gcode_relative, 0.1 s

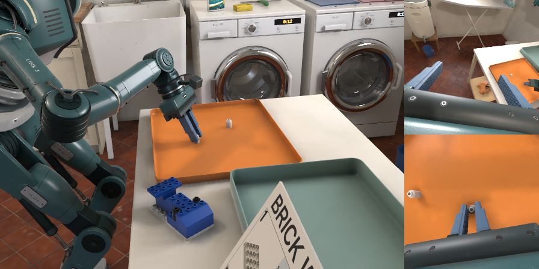R 484 -215 26, 39 -17 -91, -39 -92 0, 14. L 442 282 379, 82 -29 -50, -35 -93 -4, 110. Base. Camera 494 -1158 510, 1 89 -46, 100 -3 -5

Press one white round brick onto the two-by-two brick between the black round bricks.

T1 G91 G1 X0.1 Y0.1 Z7.4 A0.0 B0.0 C0.0 S0.0
